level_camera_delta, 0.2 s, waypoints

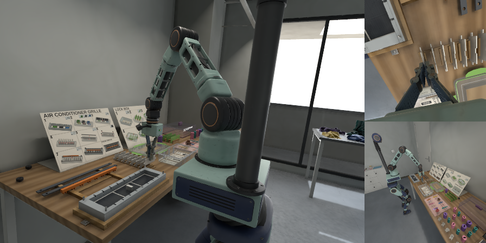R -139 381 1023, -1 100 1, -88 -2 48, 2. Base. Camera 1211, 1 17 98, 100 -8 0

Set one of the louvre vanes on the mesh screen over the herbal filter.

R495468481499491499498 B500500500
